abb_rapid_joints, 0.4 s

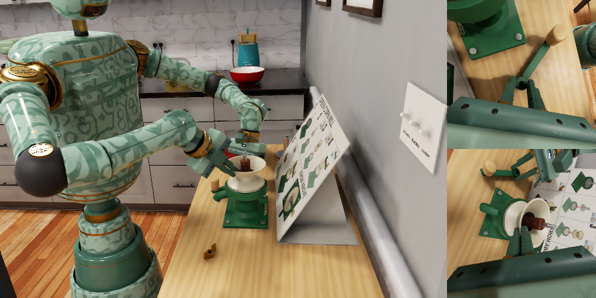R joints 75 45 -81 114 -134 57 -87, 503 -72 147, 41 55 -73, 43 59 69, 3. L joints 67 33 -77 87 -124 90 -86, 477 113 28, -10 -31 -95, -95 33 0, 24. Torso joints 366. Base. Camera 770 -879 567, -31 87 -39, 95 31 -5
T_ROB_R: MoveAbsJ [74.5,45.1,-80.7,114.1,-134.4,57.3,-86.6], vmax, fine, tool0;
T_ROB_R: g_MoveTo 3.4;
T_ROB_L: MoveAbsJ [67.2,32.8,-77.3,87.1,-123.9,89.8,-85.6], vmax, fine, tool0;
T_ROB_L: g_MoveTo 23.7;
Set_torso [366.2];
Set_base [0.0,0.0,0.0];

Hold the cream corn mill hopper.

T_ROB_R: MoveAbsJ [74.3,45.0,-81.0,113.7,-134.5,57.3,-86.5], vmax, fine, tool0;
T_ROB_R: g_MoveTo 0.0;
T_ROB_L: MoveAbsJ [65.7,32.5,-77.4,85.8,-124.0,87.6,-86.0], vmax, fine, tool0;
T_ROB_L: g_MoveTo 43.7;
Set_base [0.0,-0.1,0.0];
